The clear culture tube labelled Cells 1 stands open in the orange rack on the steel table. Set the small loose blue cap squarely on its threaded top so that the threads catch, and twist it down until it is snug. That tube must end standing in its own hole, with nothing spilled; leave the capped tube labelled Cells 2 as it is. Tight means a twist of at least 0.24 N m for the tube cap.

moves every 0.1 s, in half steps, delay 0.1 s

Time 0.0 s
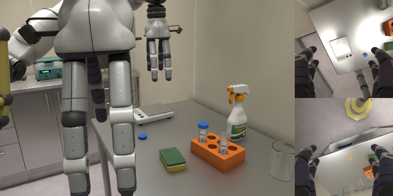C518 R483543339500600500492500600202t529383735i529616735m471616735r471384735e411476247 L512548508500600500507500400202t529617735i529383734m471383734r471617734e414459574

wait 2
L499500502
hold
L499498504
L497496507
L498494510
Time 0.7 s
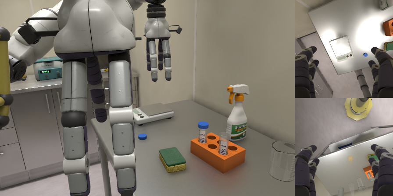C518 R483543339500600500492500600202t529383735i529616735m471616735r471384735e411476247 L512548509500600500507500400202t529617735i529383734m471383734r471617734e414459574

L497494512499502497500
L497494512
L494492515e486496509
L496490516498500499500e484494507
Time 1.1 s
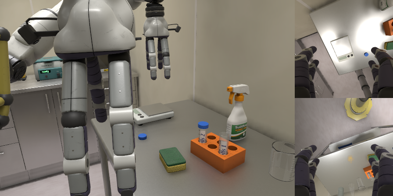C518 R483543339500600500492500600202t529383735i529616735m471616735r471384735e411476246 L512547511501600500506499400202t529617735i529383734m471383734r471617734e412460576

L495490517e483496510
L494490519499502497500e482500512
L493490523e480498513
L491488522499502497500e479500515
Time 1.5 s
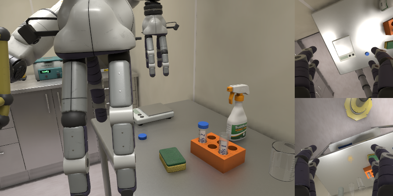C518 R483543339500600500493500600202t529383735i529616735m471616735r471384735e411476246 L511545515503600498505498400202t529617735i529383734m471383734r471617734e409459578

L492488525e479500515
L492488525498502499500e479500515
L490490526498502499500e476502516
L489488528499504497500e473502519
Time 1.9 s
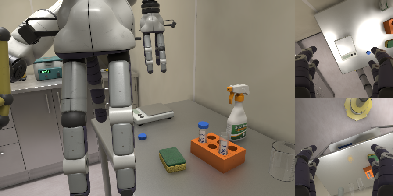C518 R483543339500600500492500600202t529383735i529616735m471616735r471384735e411476246 L509542520504600497504496400202t529617735i529383734m471383734r471617734e404460582

L486486529499504497500e472504521
L486486529497504497500e472504521
L486490529e470506521
L486490529497502497500e471506519
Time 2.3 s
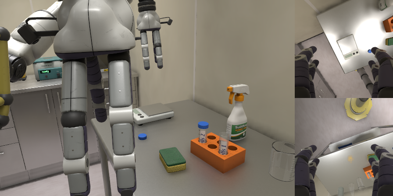C518 R483543339500600500492500600202t529383735i529616735m471616735r471384735e411476246 L506540526506600494501494400202t529617735i529383734m471383734r471617734e398461586

L486488531497504497500e470508521
L486488531497504497500e470508522
L483490532497506497500e470510522
L482492529497506497500e470512522
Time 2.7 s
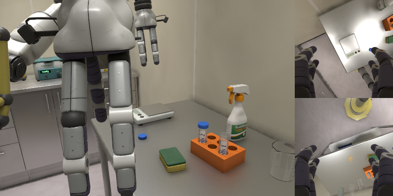C518 R483543339500600500492500600202t529383735i529616735m471616735r471384735e411476246 L503537532509599492498492400202t529617735i529383734m471383734r471617734e391463591

L482492529497506497500e470514522
L482492529497504497500e470516522
L480494529494506498500e470518522
L481496527494508498500e469520524
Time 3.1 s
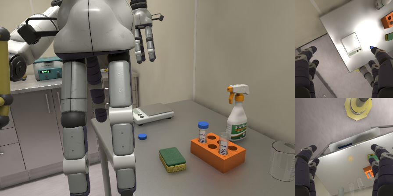C518 R483543339500600500492500600202t529383735i529616735m471616735r471384735e411476246 L499535538512599488493489401202t529617735i529383734m471383734r471617734e384466597

L482498525495508496500e470520522
L480498522495506496500e470522522
L479500522495508496500e470526522
L481500520495508496500e471528523
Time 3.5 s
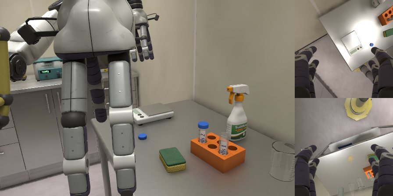C518 R483543339500600500492500600202t529383735i529616735m471616735r471384735e411476246 L495535543514597483487485402202t529617735i529383734m471383734r471617734e377472602

L481502520495510496500e471530523
L481502516493510495500e474530522
L480504512493512495500e472532521
L483506510493512495500e475534520
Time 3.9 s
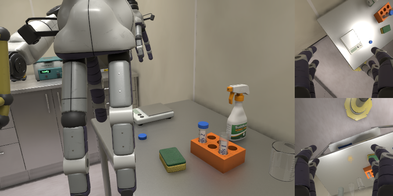C518 R483543339500600500492500600202t529383735i529616735m471616735r471384735e411476246 L491535546517596477479481404202t529617735i529383734m471383734r471617734e371479608

L484506509493512495500e479538520
L483508504493512495500e482540519
L485508500494514493500e484540518
L486508499494516493500e484542518
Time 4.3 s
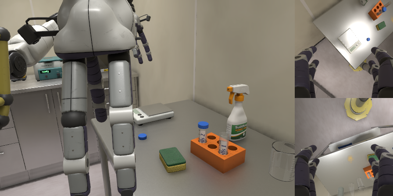C518 R483543339500600500492500600202t529383735i529616735m471616735r471384735e411476246 L488536547519594470469477408202t529617735i529383734m471383734r471617734e366488612

L487508495492516493500e487542516
L487512490492516493500e490544515
L488510487492516493500e495544513
L491508484492518493500e497546512
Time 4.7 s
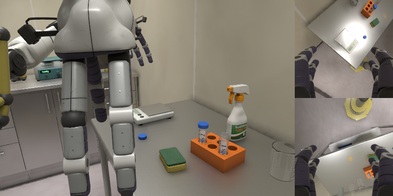C518 R483543339500600500492500600202t529383735i529616735m471616735r471384735e411476246 L485538545522590463456475413202t529617735i529383734m471383734r471617734e363498616

L493508480493518491500e503546510
L492508477493520491500e505546509
L491508473493520491500e508546507
L493506469493520491500
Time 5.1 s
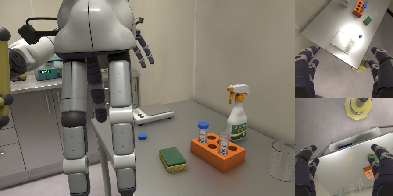C518 R483543339500600500492500600202t529383735i529616735m471616735r471384735e411476246 L484539541522587455443474422202t529617735i529383734m471383734r471617734e363509619

L496506466493520491500
L495506464493520491500e518550503
L498508462493520491500e521550502
L499510459493520491500e528552500
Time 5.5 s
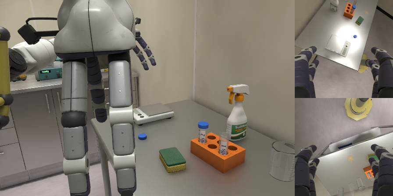C518 R483543339500600500492500600202t529383735i529616735m471616735r471384735e411476246 L483540533522583448430476432202t529617735i529383734m471383734r471617734e366519620

L503510460492518493500
L506512457491518494500e533550494
L508514458491516496500e542550493
Re500496500 L510516454490516498500e545546490
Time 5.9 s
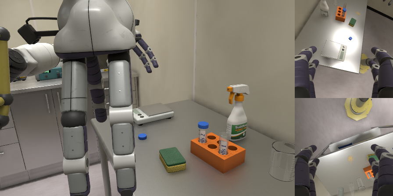C518 R483543339500600500492500600202t529383735i529616735m471616735r471384735e411476247 L483542524519579441420477444202t529617735i529383734m471383734r471617734e371528619

L512518453492514499500e545538490
L514518449493514502500e548538487
L516518448493512502500e552532484
L517518446493512502500e553528480
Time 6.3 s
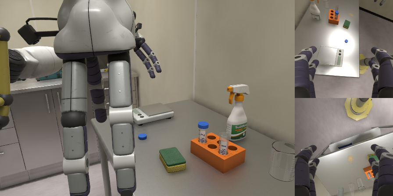C518 R483543339500600500492500600202t529383735i529616735m471616735r471384735e411476247 L486546514512575435415474454202t529617735i529383734m471383734r471617734e381537617

L513520445495514502500e550522481
L512518442495514502500e549516481
L512516438497514503500e557516475
L514514437497512503500e555510475
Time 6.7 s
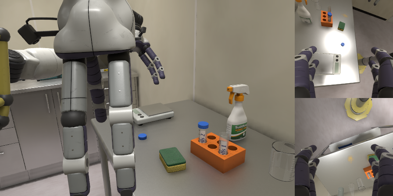C518 R483543339500600500492500600202t529383735i529616735m471616735r471384735e411476247 L488550502504573432411471464202t529617735i529383734m471383734r471617734e393543613

L512512438499512502500e556506473
L508512436499514502500e557502471
L507508434500514500500e555498470
L506508431500514500500e556492468
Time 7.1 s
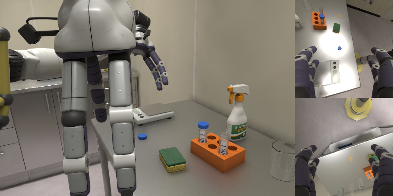C518 R483543339500600500492500600202t529383735i529616735m471616735r471384735e411476247 L490552489495573431409469473202t529617735i529383734m471383734r471617734e405544606

L504506435503514499500e550488471
L504506437503514499500e551482469
L503504439504512500500e549482468
L500504435504514500500e551480464
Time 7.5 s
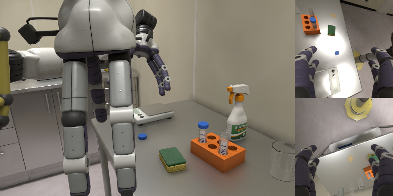C518 R483543339500600500492500600202t529383735i529616735m471616735r471384735e411476247 L491554475488574434406469482202t529617735i529383734m471383734r471617734e417542599

L499502437505514498500e549474463
L498504439507514498500e546468465
L498504445510512497500e544466464
L497502447508510497500e539464466
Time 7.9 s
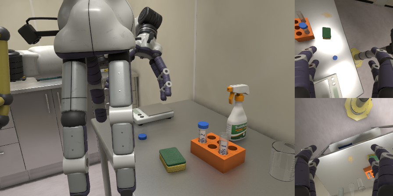C518 R483543339500600500492500600202t529383735i529616735m471616735r471384735e411476247 L490555462481577440405470491202t529617735i529383734m471383734r471617734e428537591

Re499502497 L495500448508512497500e537460465
L495502453510512497500e536456463
L497500454510510496500e534454462
L497502458512510496500e533454461
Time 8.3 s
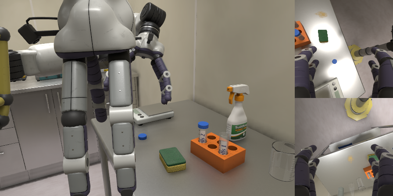C518 R483543339500600500492500600202t529383735i529616735m471616735r471384735e411476247 L489556452477582447404472498202t529617735i529383734m471383734r471617734e437529583

L496502462513508494500e527454465
L497502464513508494500e526448463
L495502468513508494500e520448467
L498500471513508494500e518446466
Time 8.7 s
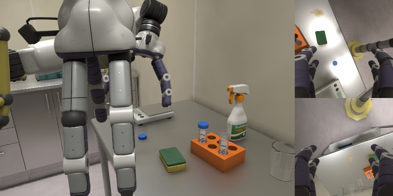C518 R483543339500600500492500600202t529383735i529616735m471616735r471384735e411476247 L488556445476587457403474502202t529617735i529383734m471383734r471617734e444519575

L500500474513508494500e516446465
L500500478513508494500e514444465
L499500480513506494500e512446464
L500498483514504493500e510448465
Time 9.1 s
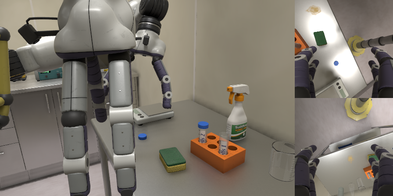C518 R483543339500600500492500600202t529383735i529616735m471616735r471384735e411476247 L488557440476591467403477506202t529617735i529383734m471383734r471617734e448507567

L503498488516504493500e507446466
L504498491516504493500e505444465
L506498491514504493500e503446465
L505498493514504493500e500448468
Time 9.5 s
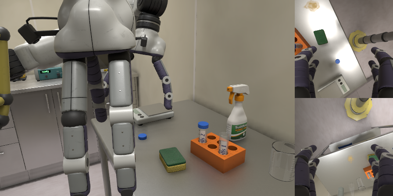C518 R483543339500600500492500600202t529383735i529616735m471616735r471384735e411476247 L489557438479595477402480506202t529617735i529383734m471383734r471617734e449497560

L506496496514504493500e497446469
L506494500514502493500e495448470
L506492502514502493500e493448469
L507494503514502493500e492452471
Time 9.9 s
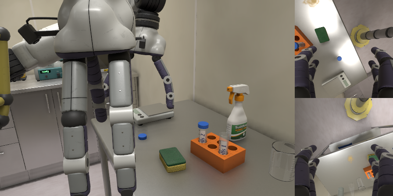C518 R483543339500600500492500600202t529383735i529616735m471616735r471384735e411476247 L490556438483598487402484507202t529617735i529383734m471383734r471617734e449486553

L509492504514502493500e492452471
L508492507513500494500e491454473
L508490507513500494500e489454474
L510490508511500494500e488458476
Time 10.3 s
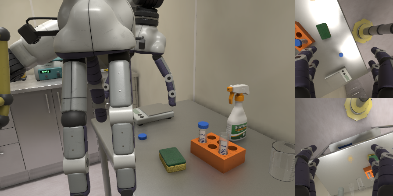C518 R483543339500600500492500600202t529383735i529616735m471616735r471384735e411476247 L492555439487599496401487506202t529617735i529383734m471383734r471617734e448476547

L510490508512500492500e488460476
L509490510512500492500e485460477
L508490512511500494500e485462477
L508488512510498496500e487464478
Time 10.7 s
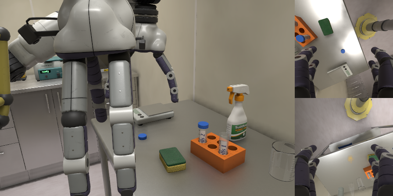C518 R483543339500600500492500600202t529383735i529616735m471616735r471384735e411476247 L494553442491600504401491505202t529617735i529383734m471383734r471617734e445468542

L510488513510498496500e487466480
L509488510509500493500e486468481
L507490509509500493500e486472481
L506488511509498495500e487474484
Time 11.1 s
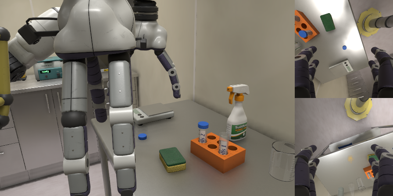C518 R483543339500600500492500600202t529383735i529616735m471616735r471384735e411476247 L497550444495599510400494504202t529617735i529383734m471383734r471617734e443461538

L508490512508498497500e489476485
L509490510506500496500e489476485
L507490509506500496500e488478487
L505490509506498496500e490480487
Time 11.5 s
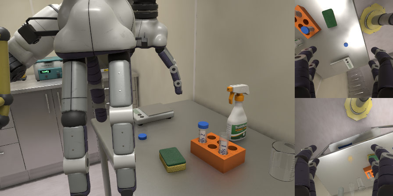C518 R483543339500600500492500600202t529383735i529616735m471616735r471384735e411476247 L498549447497599515400497503202t529617735i529383734m471383734r471617734e440456535

L503490508506498496500e491484490
L504492506e491486490
L504494506503500497500e493488491
L504494506503500497500e495488491
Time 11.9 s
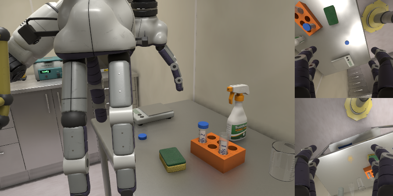C518 R483543339500600500492500600202t529383735i529616735m471616735r471384735e411476247 L499547449499598518400499502202t529617735i529383734m471383734r471617734e438453533

L502496505503500497500e496490494
L501496503503500499500e496494494
L501498503
hold
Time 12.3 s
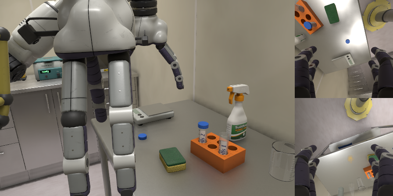C518 R483543339500600500492500600202t529383735i529616735m471616735r471384735e411476247 L500546450500598520400500502202t529617735i529383734m471383734r471617734e437451532

hold
hold
hold
R513504505501498496500t500507500i500493500m500493500r500507500 L499504502t500493500i500507500m500507500r500493500
R527508513506494491500t500512500i500488500m500488500r500512500 L498506506t500488500i500512500m500512500r500488500
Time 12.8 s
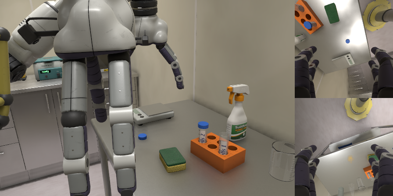C518 R483543339500600500492500600202t529384735i529616735m471616735r471384735e411476247 L500546450500598521400500502202t529616735i529384735m471384735r471616735e437451532

R546514525510488485500t500511500i500489500m500489500r500511500 L496512509t500489500i500511500m500511500r500489500
R565518532516482476500t500508499i500489499m500489499r500511499e503528482 L493516512t500492500i500511500m500511500r500489500
R583524541526474461500t500506500i500489500m500489500r500511500e491546458 L492522516t500494500i500511500m500511500r500489500
R596528547534466447500t500505500i500489500m500489500r500511500e480574432 L488526519t500495500i500511500m500511500r500489500
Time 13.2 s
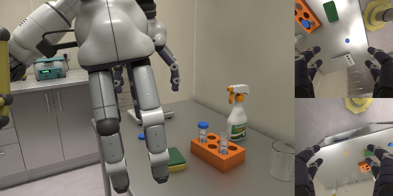C518 R495546345512599509482494598175t529398734i529599735m471599735r471401735e413480246 L499548452500598521400500502176t529602735i529400735m471400735r471600735e437452534

R597532547541460439500t500506500i500488500m500488500r500512500e469604410 L487530523500498500500t500494500i500511500m500511500r500489500
R596532547545458436500t500508500i500489500m500489500r500511500e463624404 L485534526t500493500i500511500m500511500r500489500
R585530540544460438500t500508500i500489500m500489500r500511500e462632412 L488532525t500492500i500511500m500511500r500489500
R572532535543462442500t500509500i500488500m500488500r500512500e464634428 L487528521t500492500i500511500m500511500r500489500
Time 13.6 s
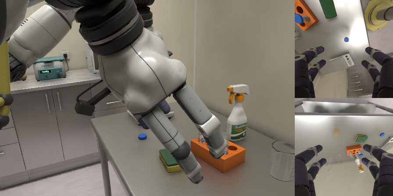C518 R516552356541582540450483585152t529408735i529585735m471585735r471415735e410497233 L496555457501598521400501501153t529593735i529414735m471414735r471586735e436453539

R565534532538468448500t500509500i500488500m500488500r500512500e470620445 L488524519t500491500i500511500m500511500r500489500
R554532526532476457500t500509500i500488500m500488500r500512500e481598467 L492518514t500491500i500512500m500512500r500489500
R549530528528478462500t500509500i500488500m500488500r500512500 L495514513t500491500i500512500m500512500r500488500
R545532527527480465500t500510500i500488500m500488500r500512500 L495514513t500491500i500512500m500512500r500488500
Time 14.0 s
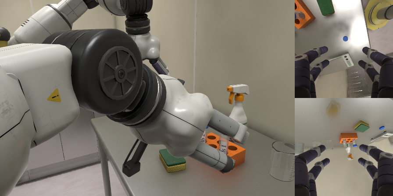C518 R529557365551555567427486567125t529419735i529570735m471570735r471430735e406519223 L494560460501598521400501501127t529581735i529429735m471429735r471572735e435455543

R545536527523482468500t500510500i500488500m500488500r500512500 L496514509t500490500i500512500m500512500r500488500
R543538528522484472500t500510500i500488500m500488500r500512500 L494514509t500490500i500512500m500512500r500488500
R541540531519486473500t500511500i500488500m500488500r500512500 L492512510t500490500i500512500m500512500r500488500
R539542533518488477500t500512500i500488500m500488500r500512500e515620538 L494512509t500489500i500512500m500512500r500488500
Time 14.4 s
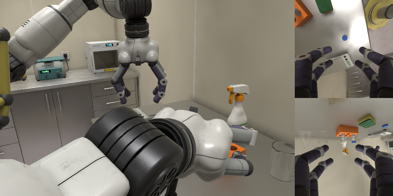C518 R537563371548535580416494553097t529433735i529555735m471555735r471445735e408542225 L493562463501598521400500501099t529569735i529443735m471443735r471557735e435457545

R533544537516492481500t500512500i500488500m500488500r500512500e513612544 L496512509t500488500i500512500m500512500r500488500
R526542536512494485500t500512500i500495500m500495500r500505500 L496512509t500488500i500505500m500505500r500495500
R518536531t500512500i500496500m500496500r500504500 L494510509t500488500i500506500m500506500r500494500
R513522522t500512500r500502500 L497508507t500487500
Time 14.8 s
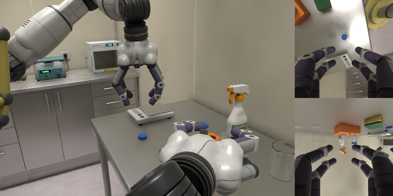C518 R544570379545522586411500546069t529449735i529543735m471544735r471456735e412565234 L492565464501598521400500501073t529553735i529455735m471455735r471545735e435457547

R504510510t500503499i500492499m500492499r500508499 Lt500497499i500506499m500506499r500494499
Rt500509498i500483496m500483496r500517496 Lt500490497i500517496m500517496r500483496
Rt500505499i500495499m500495499r500505499 Lt500495499i500505499m500505499r500495499
Rt500501501i500507501m500507501r500493501 Lt500489498i500510497m500510497r500490497
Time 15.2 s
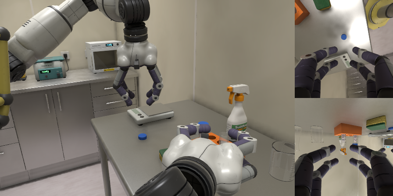C518 R545572381546521586412500547046t529460733i529531732m471531732r471468732e413568237 L492566465500598521400500501048t529541733i529467733m471467733r471533733e435458548

R500502504 L498504499t500502501i500490502m500490502r500509502
R506504513t500498501 L501516498r500509502e512518503
R515508523 L503532499t500505502e523538507
R525514540501500498500 L504558500t500501501
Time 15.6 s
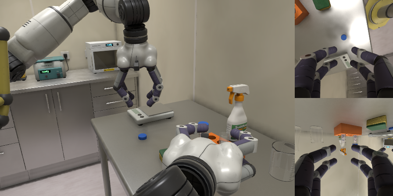C518 R545573382546521586412500547057t529459735i529541734m471541734r471459734e414568238 L492568465500598521400500501055t529541734i529460734m471460734r471539734e436459548

R533518552e535512548 L503578499500500500500
R533520558e536508551 L503586497
R534520556502502501500e534504550 L503584497500502500500
R531520553 L501578498
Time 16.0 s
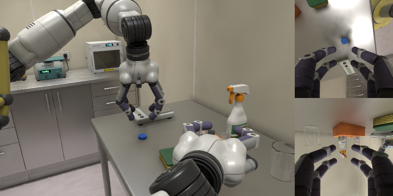C518 R552576393545520587411500546057t529458735i529541734m471541734r471459734e420571247 L492583465500598522400500501057t529541735i529459734m471459734r471541734e441467548

R527516545 L501566498
R520514536 L500552500e517540511
R515510527 L500540500e518550520
R513508520 L499530502e513540516
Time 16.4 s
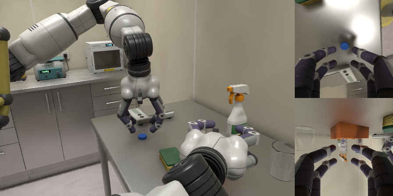C518 R557580402545520587411499546057t529458735i529541734m471541734r471459734e425573256 L493596464500598522400499502057t529541735i529459734m471459734r471541734e446474547

R509504514 L500522500
R504502506
L498502499
R500500500
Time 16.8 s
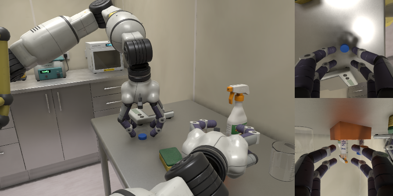C518 R558581405546520586412500547057t529458735i529541734m471541734r471459734e427573260 L493600464500598521400500502057t529541735i529459734m471459734r471541734e448479548

hold
hold
R498500499t500502500i500499500m500499500r500501500 Lt500499500i500501500m500501500r500499500
R497498497t500505500i500496500m500496500r500504500 L500496500t500495500i500505500m500505500r500495500
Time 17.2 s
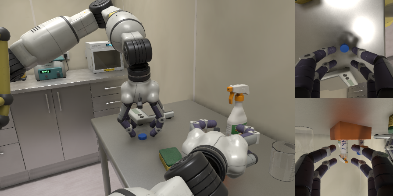C518 R558581405546520586412500547057t529459735i529541734m471541734r471459734e427573259 L492600464500598521400500502057t529541735i529459734m471459734r471541734e448479549

R495496496t500505500 L499492502
R497496497t500505500i500496500m500496500r500504500 L499492502t500495500i500504500m500504500r500496500
Rt500505500i500496500m500496500r500504500 Lt500495500i500504500m500504500r500496500
Rt500505500i500496500m500496500r500504500 Lt500495500i500504500m500504500r500496500
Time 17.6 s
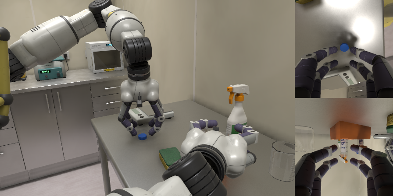C518 R558580404546520586412500547046t529465735i529537734m471537734r471463734e426573258 L492599465500598521400500502046t529535735i529464734m471464734r471536734e448479549

Rt500505500i500496500m500496500r500504500 Lt500495500i500504500m500504500r500496500
Rt500505500i500496500m500496500r500504500 Lt500495500i500504500m500504500r500496500
Rt500505500i500496500m500496500r500504500 Lt500495500i500504500m500504500r500496500
Rt500505500i500496500m500496500r500504500 Lt500495500i500504500m500504500r500496500
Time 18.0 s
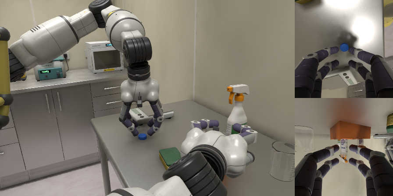C518 R558580404546520586412500547034t529472735i529532734m471532734r471468734e427573258 L492599465500598521400500502034t529528734i529469734m471469734r471531734e448479549

Rt500505500i500496500m500496500r500504500 Lt500495500i500504500m500504500r500496500
Rt500505500i500496500m500496500r500504500 Lt500495500i500504500m500504500r500496500
Rt500505500i500496500m500496500r500504500 Lt500495500i500504500m500504500r500496500
Rt500500499i500501501m500496501r500504501 Lt500495500i500504500m500504500r500496500
